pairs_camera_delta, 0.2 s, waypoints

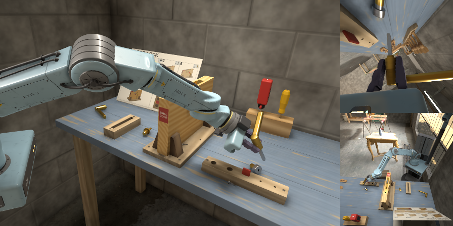R 261 86 689, 82 56 10, 41 -70 58, 23. Base. Camera 486, 5 -91 -42

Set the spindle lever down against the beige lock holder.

position x=-3 y=-15 z=+8 rotation rx=-1.2 ry=-6.9 rz=-3.1 grip=-23 | base forward=+0 left=+0 turn_left=+0.0
